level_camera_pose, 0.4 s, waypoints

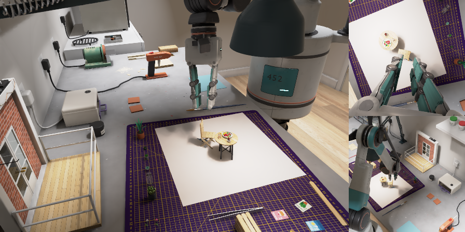R 67 306 579, 0 97 -25, -95 8 30, 24. Camera 442, -2 52 85, 100 4 0
R517576395500597475405508530024

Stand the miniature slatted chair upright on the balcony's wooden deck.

R515581393500596473405508529024
